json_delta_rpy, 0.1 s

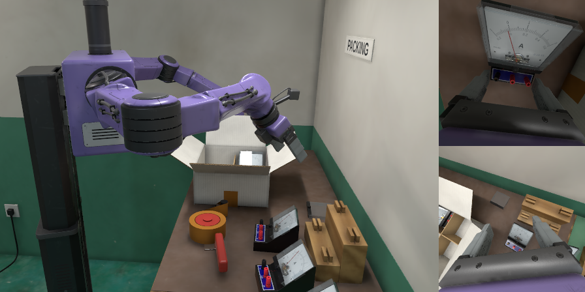R 508 -289 279, 61 13 -78, 20 -98 0, 82. L 595 349 57, 3 -1 -100, -40 -92 0, 87. Base. Camera 63 -1099 601, 28 90 -32, 96 -29 1

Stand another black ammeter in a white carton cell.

{"left": {"position": {"x": 0.0, "y": 0.3, "z": -2.1}}}
